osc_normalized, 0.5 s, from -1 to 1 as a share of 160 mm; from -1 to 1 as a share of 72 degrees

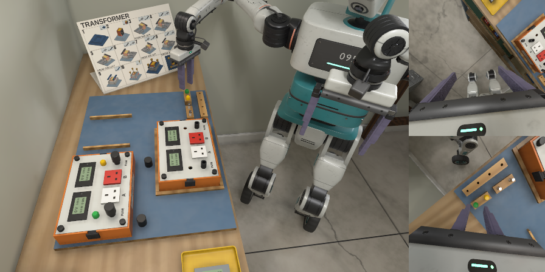R 158 -542 85, 0 0 -100, 98 -18 0, 40. L 439 22 294, 0 0 -100, 0 -100 0, 128. Base. Camera 1001 -63 771, -63 -29 -72, -45 89 4

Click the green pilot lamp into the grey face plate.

[-0.018, -0.004, -0.067, 0.000, 0.001, 0.002, 0.37, 0.000, 0.000, 0.000, 0.000, 0.000, 0.000, -1.00, 0.000, 0.000, 0.000]
